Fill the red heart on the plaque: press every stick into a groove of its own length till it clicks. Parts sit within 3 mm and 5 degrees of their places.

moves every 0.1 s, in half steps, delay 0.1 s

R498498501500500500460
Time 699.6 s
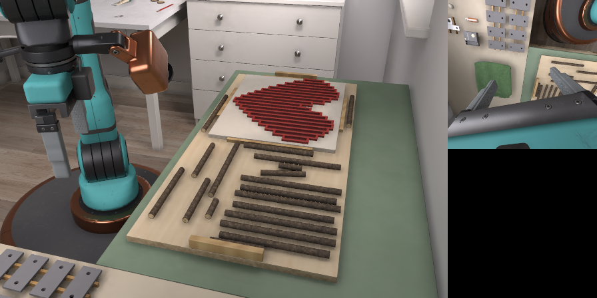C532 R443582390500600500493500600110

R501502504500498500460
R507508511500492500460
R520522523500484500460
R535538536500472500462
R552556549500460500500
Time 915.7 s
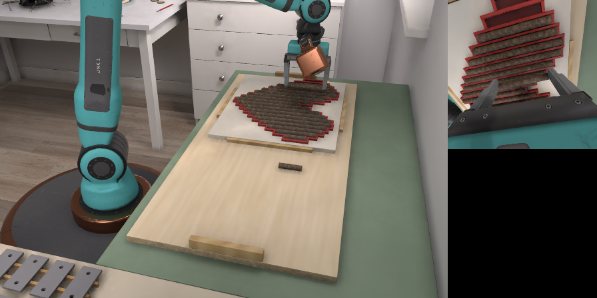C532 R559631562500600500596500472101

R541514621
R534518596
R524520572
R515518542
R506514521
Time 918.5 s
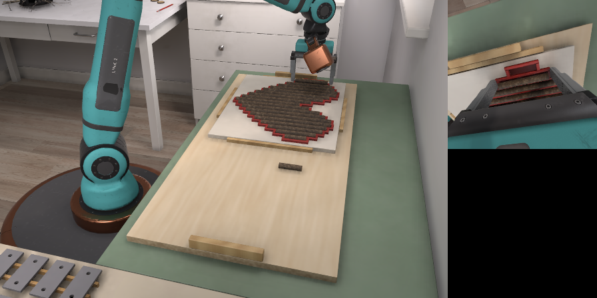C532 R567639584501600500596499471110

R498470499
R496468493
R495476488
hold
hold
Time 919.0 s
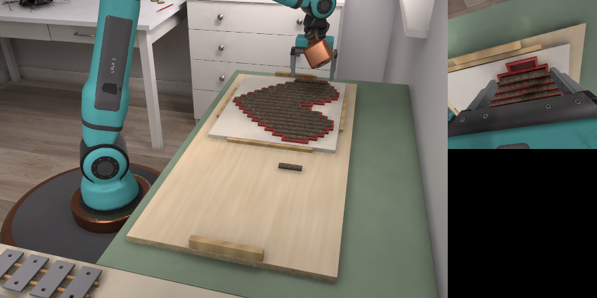C532 R566635583501600500596499471110

R497498495
R499498498500500500460
R499498498500500500460
R498498499500500500460
R498498499500500500460
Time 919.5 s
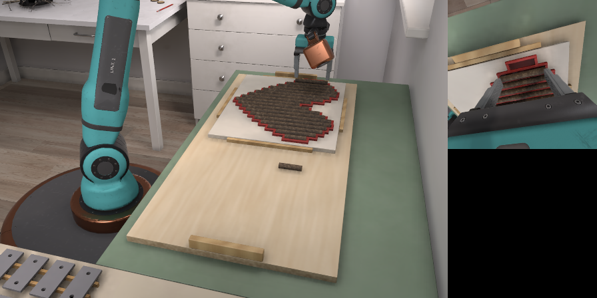C532 R566635582501600500596499471069

R498498499500500500460
R499496498500500500460
R499496498500500500471
hold
R498498499
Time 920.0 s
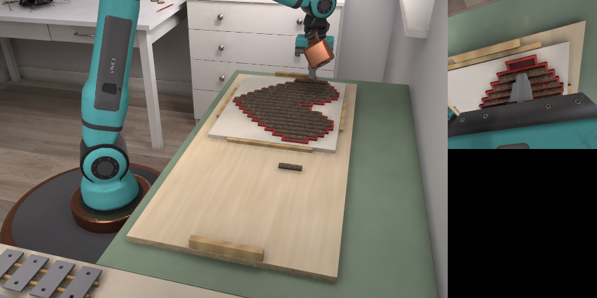C532 R566635582500600500596499471000

R498504499
R498512499
R498520499
R498526499
R498526499
R500526500
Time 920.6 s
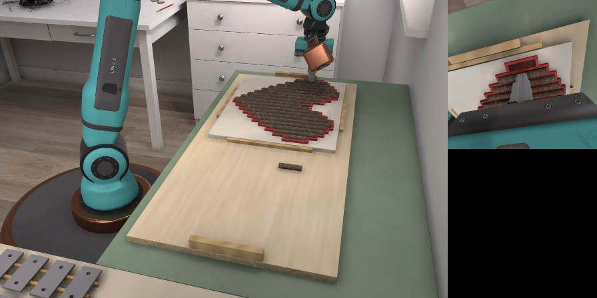C532 R566638582501600500596499471000

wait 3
R498514499
R498506499
R499494498
R497480491500496500522
R493468475500490500500
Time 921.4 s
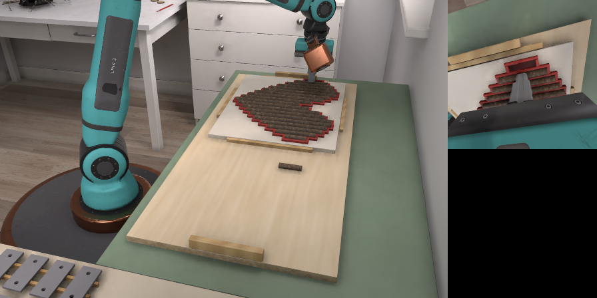C532 R566638582500600499596500471001

R487458454500482500500
R478464427501472498500
R471476402500462500500
R467488380500454500500
R463494366500448500500
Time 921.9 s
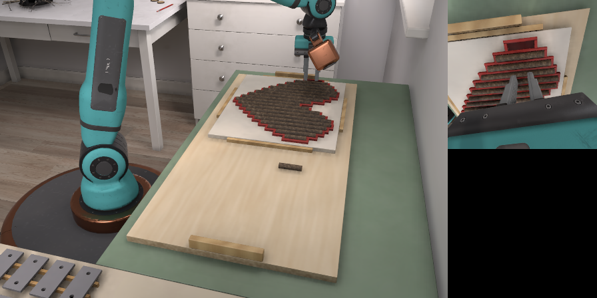C532 R563632571500600500599500487022

R461496359500446500500
R459496356500444500500
R459496356498444499500
R459498356498444499500
R459498356498444499500
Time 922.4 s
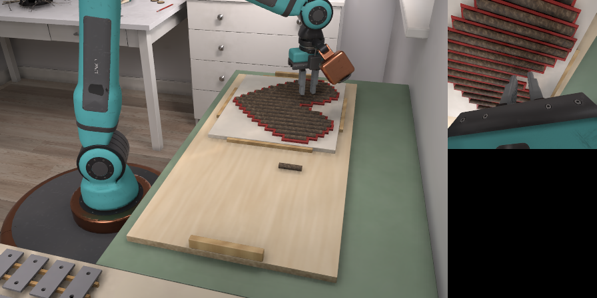C532 R556632544500600500597500523022

R459498356498444499500
R460498354498444499500
R461498357498444499500
R459498356498444499500
R459496356498444499500
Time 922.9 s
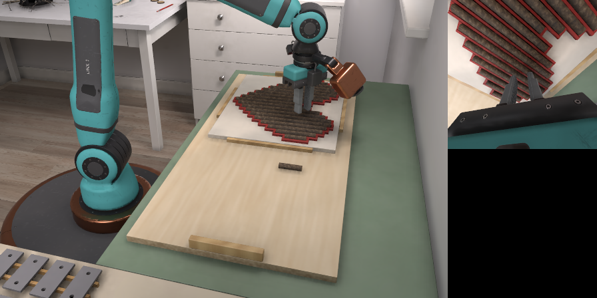C532 R548632514500600500580500560022

R459496356498444499500
R461498357498444499500
R461500357500444500500
R461504359500446500500
R462508368498448499500
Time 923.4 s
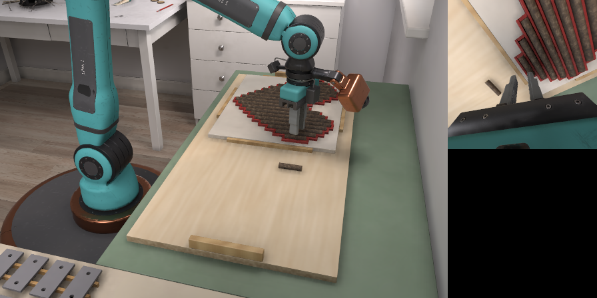C532 R540632487500600501553499585022

R466514381498454499500
R472518406498462499500
R479520429498472501500
R487518459
R494514479
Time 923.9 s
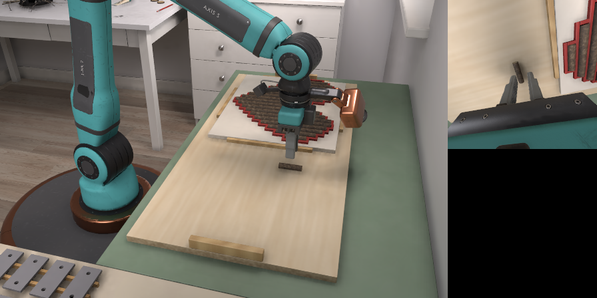C532 R535636468500600500531500595022

R496510493
hold
hold
hold
R499498502
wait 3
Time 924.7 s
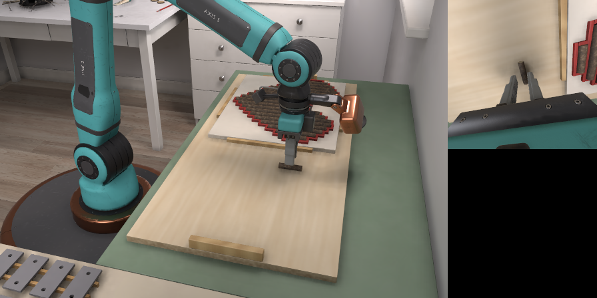C532 R535638467500600500530500595022

hold
R499496504
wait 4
R497508503501498498500
R496516505
R496524505
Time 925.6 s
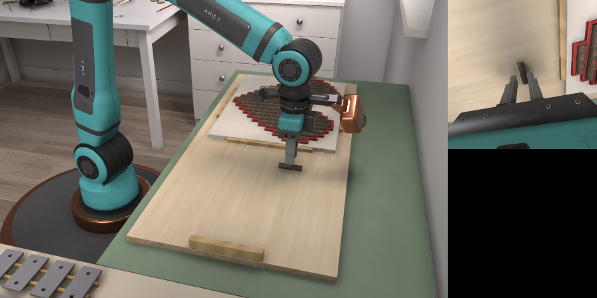C532 R535638468500600500529500596022

R498524506
R499520504
R499514502
hold
R498502501
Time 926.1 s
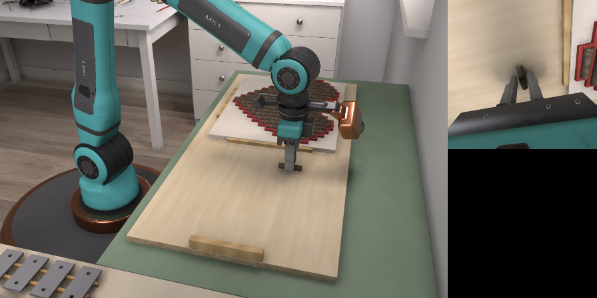C532 R535642468500600500529500596022

hold
R498498501500500500478
hold
hold
hold
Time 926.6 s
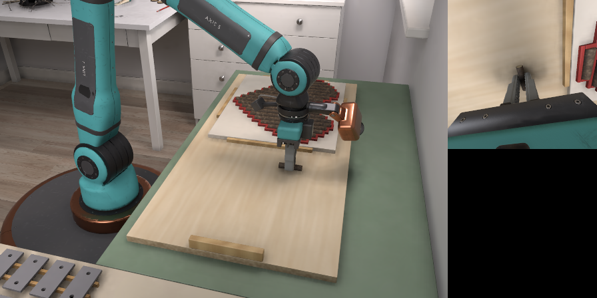C532 R535643468500600500529500596012

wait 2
R499488502
R499478504
R501460511
R503448524
R511442547498500501500
R516444572
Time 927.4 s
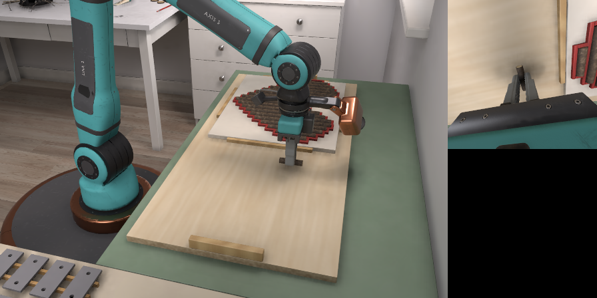C532 R535639469500600500529500596012

R527456600495500503500
R531470620493500502500
R535484634
R535492640494500500500
R537496642496500501500
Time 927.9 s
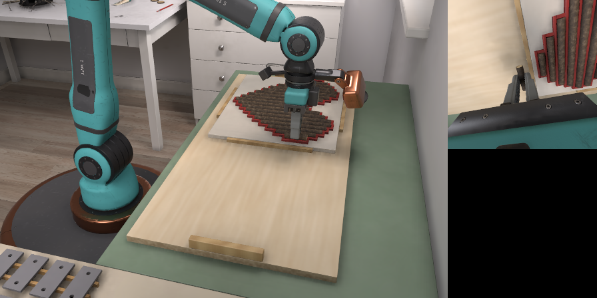C532 R540631487499600496529504596012

R537498642496500501500
R539498643495500503500
R538498645495500503500
R537498642493500502500
R536498644
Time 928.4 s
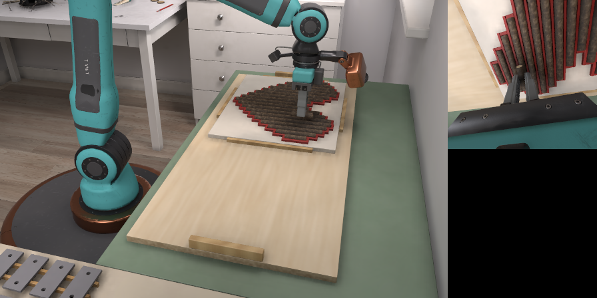C532 R549631516497600492529509595012

R537498642496500501500
R537498642496500501500
R537498642495500503500
R539498643493500502500
R539498643
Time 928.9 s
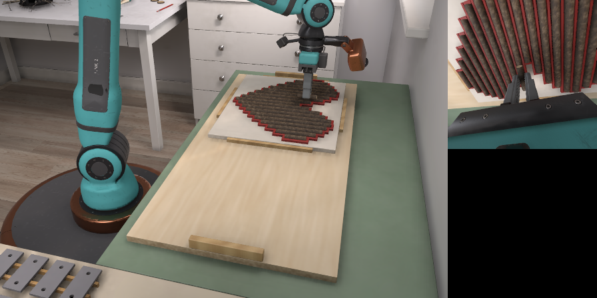C532 R556631544496599487529513595012

R537500642496500501500
R537500642496500501500
R535502640496500501500
R534508631495500503500
R532514618496500501500
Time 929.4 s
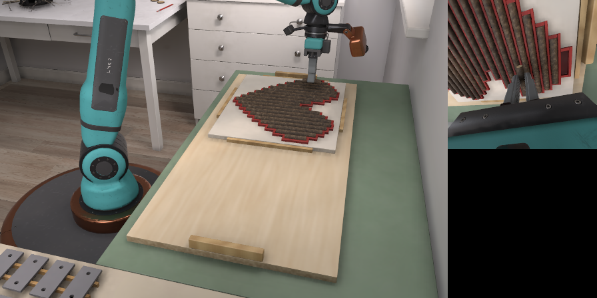C532 R563631568495599484528517594012

R524518593496500501500
R517520568
R511516541
R504514520
R502510507
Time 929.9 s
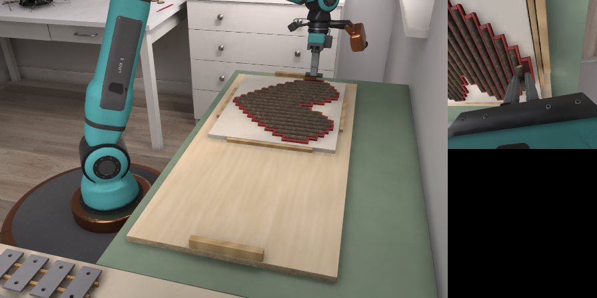C532 R568635586495598481528520594012

hold
hold
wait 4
R497498495
hold
hold
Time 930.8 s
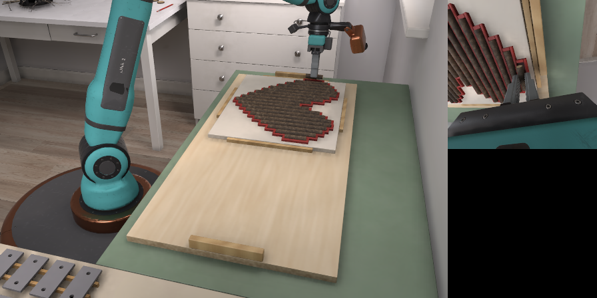C532 R569636587495598481528520594012

hold
hold
R498504499
R496512499
R496514499
R498512499
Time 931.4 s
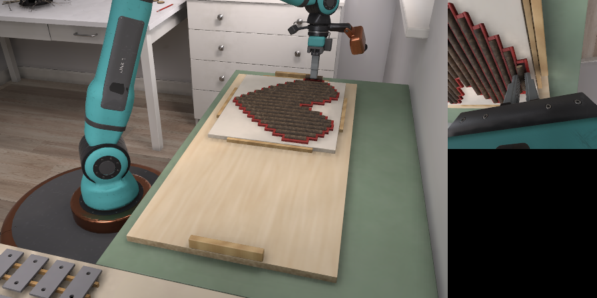C532 R568638587495598481528520594012

R498506499
R498502499500500500510
R499502498500500500506
R499496498
R500484500
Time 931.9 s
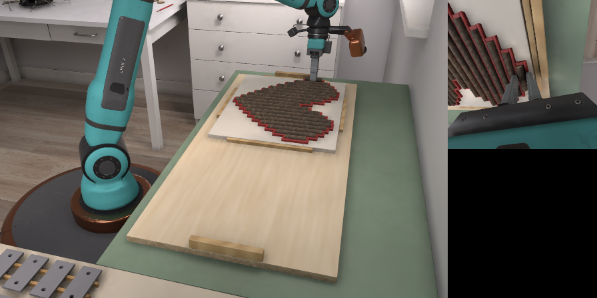C532 R568639587495598481528520594018

R501474502
R501472504
R499478504
hold
R498494499500500500482
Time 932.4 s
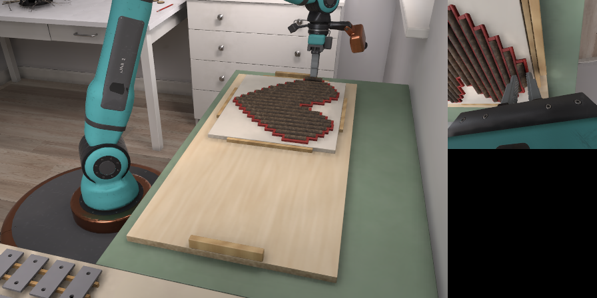C532 R569635587495598481528520594018

R499502498
R497510495
R498520493
R496526493
R496526493
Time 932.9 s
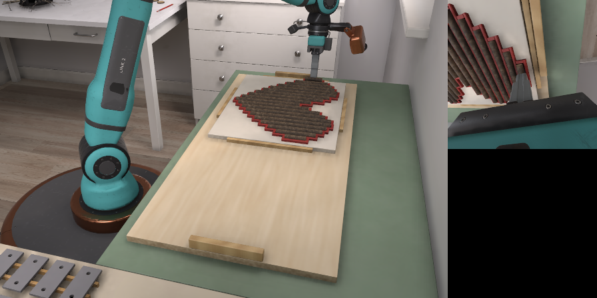C532 R568637587495598481528520594000

R496526493
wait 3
R496510493
R496498493
R492474491
R484448489
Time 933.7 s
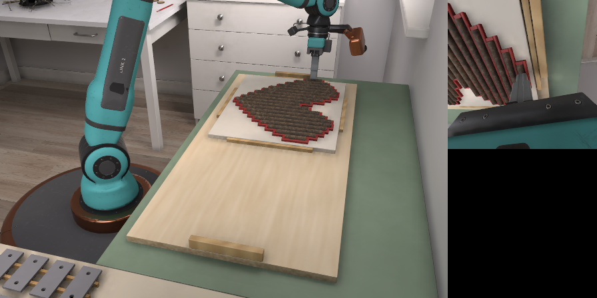C532 R568638587494598481528520594000

R472420488
R458406487500500500540
R443402483500500500540
R430402477500500500540
R418404474500500500540
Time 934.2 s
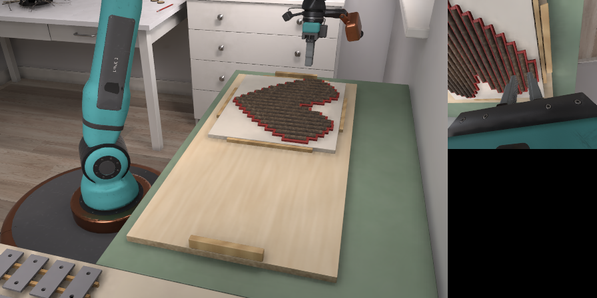C532 R561622584495598481528520594040

R416408473500500500540
R426426476500500500540
R441444480500500500531
R462466487
hold
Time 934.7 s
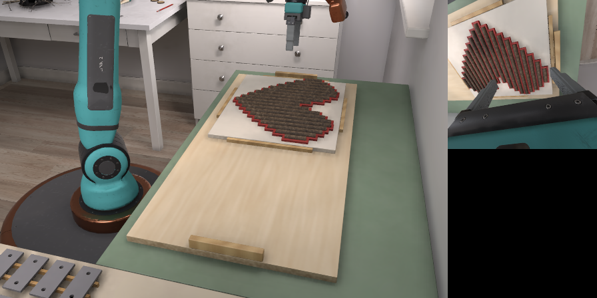C532 R548609580495598481528520594110

hold
hold
hold
hold
hold
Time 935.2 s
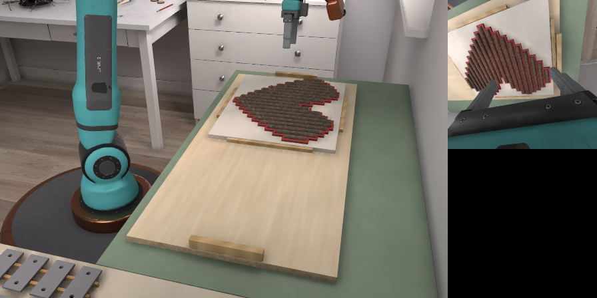C532 R547608580495598481528520594110

hold
hold
hold
hold
hold
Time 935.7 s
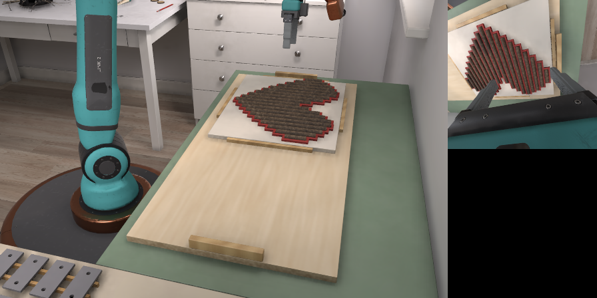C532 R547608580495598481528520594110

done
